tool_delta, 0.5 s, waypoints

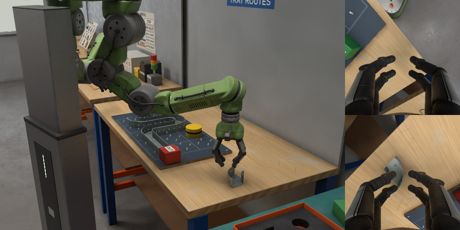R 183 578 1142, 0 100 0, -98 0 22, 25, tips 18 -20 146, 18 20 147, -18 20 147, -18 -20 147. L -355 529 1915, 0 100 0, -96 0 29, 30, tips 18 23 146, 18 -23 147, -18 -23 147, -18 23 147. Base. Camera 1475, -1 34 94, 100 2 0

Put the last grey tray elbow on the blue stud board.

R498499545500500500480t500507498i500490497m500491497r500509497 L500500500500500500499t500500500i500500500m500500500r500500500 B500500500
